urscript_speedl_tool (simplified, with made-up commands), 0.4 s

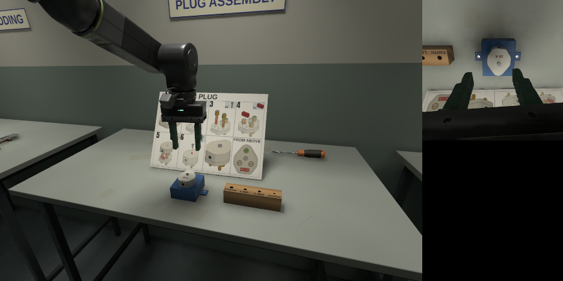R -75 245 553, 0 100 0, -98 0 19, 54. Base. Camera 417, -1 39 92, 100 3 0

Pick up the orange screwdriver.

speedl(in_tool([0.000, -0.001, 0.000, 0.00, 0.00, 0.00]), a=5)
rq_move(129)
set_base([0.071, -0.180, 0.042])
